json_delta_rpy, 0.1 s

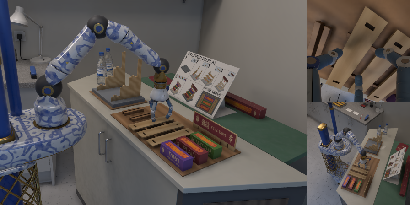R 516 -194 58, 0 0 -100, 0 -100 0, 74, tips 0 -45 147, 39 23 147, -39 22 147. Base. Camera -254 -1222 675, 54 75 -39, 82 -56 6

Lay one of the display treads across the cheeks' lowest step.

{}
